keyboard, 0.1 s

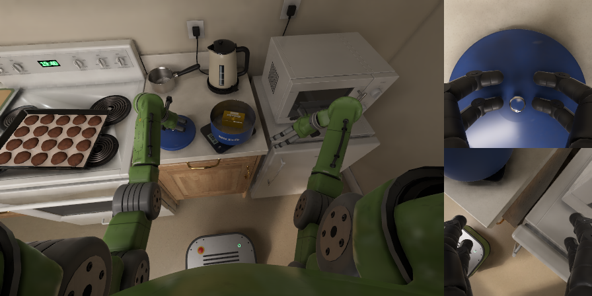R 264 604 443, -36 87 35, 69 -1 72, 126, tips 19 -74 147, 18 74 147, -18 74 147, -18 -74 147. L -219 662 519, 9 92 38, 97 0 -24, 33, tips 18 25 131, 18 -24 131, -18 -26 130, -18 26 130. Camera 687, 0 86 52, 100 0 0

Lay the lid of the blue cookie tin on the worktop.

L> r10 s1 z13 thumb 0 5 2 index 0 -6 3 middle 0 -7 3 ring 0 7 3
